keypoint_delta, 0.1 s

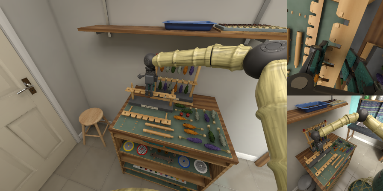R 46 462 659, 1 100 -1, 27 1 96, 43. Camera 646, 0 60 80, 100 0 0

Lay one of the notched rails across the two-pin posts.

R504472511502501514495500490
